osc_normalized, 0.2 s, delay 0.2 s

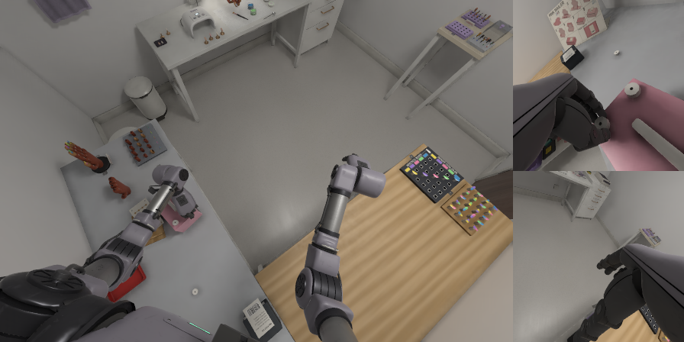R 597 -185 315, 0 0 -100, 100 0 0, 96, tips 15 -12 123, 26 105 124, 5 106 125, -16 106 122, -40 102 103. L 249 370 132, 0 0 -100, 63 78 0, 16, tips 15 -30 124, 22 -60 126, 5 -61 125, -11 -40 61, -27 -38 56. Base. Camera 212 21 1052, 34 14 -93, 38 -93 0

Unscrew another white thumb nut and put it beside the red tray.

[0.000, 0.000, 0.000, 0.000, 0.000, 0.000, -1.00, 0.000, 0.000, 0.000, 0.000, 0.000, 0.000, 0.000, 0.000, 0.000, 0.000, 0.000, 0.000, 0.000, 0.000, 0.000, 0.006, -0.002, 0.001, -0.006, 0.013, 0.646, 0.99, 0.000, 0.000, 0.000, 0.000, 0.000, 0.000, 0.000, 0.000, 0.000, 0.000, -0.006, -0.009, 0.000, -0.006, -0.010, 0.000, 0.000, 0.000]
